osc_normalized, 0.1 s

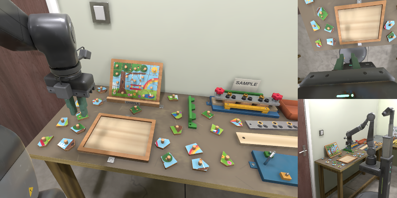R 361 72 1004, -1 1 -100, 0 -100 -1, 23. Base. Camera 27 -186 1331, 79 12 -60, 16 -99 2

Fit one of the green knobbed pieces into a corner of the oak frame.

[0.078, -0.121, -0.038, 0.000, 0.000, 0.000, 0.58, 0.000, 0.000, 0.000]
